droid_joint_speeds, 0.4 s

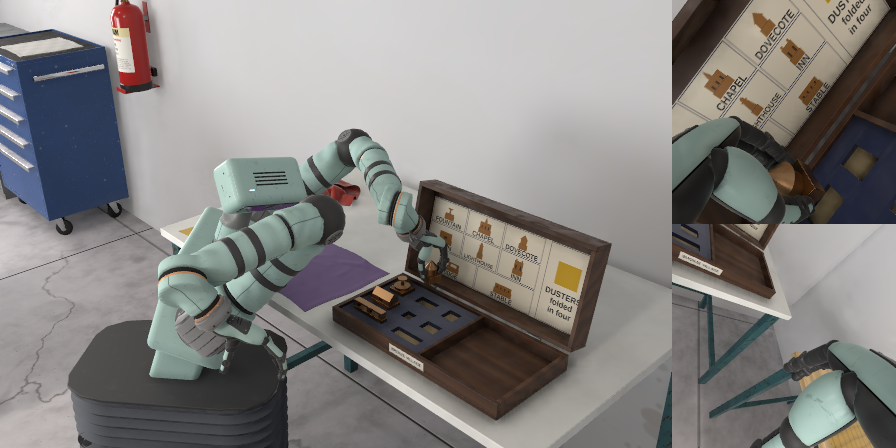R joints 152 21 64 139 6 140 -7, 258 -390 185, 0 0 -100, 100 0 0, 81, tips 13 -10 103, 18 89 104, 3 90 105. L joints 145 46 -98 97 130 -116 151, 568 61 129, -1 1 -100, -79 -61 0, 28, tips 13 -18 104, 18 -58 106, 3 -58 105. Torso joints 90. Base. Camera 520 -1407 953, -10 90 -43, 99 10 -3

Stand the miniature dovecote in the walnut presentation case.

[0.00, 0.00, -0.01, 0.00, 0.00, 0.00, 0.00, 0.00, 0.000, 0.000, 0.000, 0.000, 0.000, 0.000, 0.000, 0.000, 0.000, -0.18, -0.44, -0.12, -0.61, -0.05, 0.04, 0.07, 0.84, 0.000, 0.000, 0.000, 0.000, 0.000, 0.000, 0.000, 0.000, 0.000, 0.000, 0.000, 0.000, 0.000]
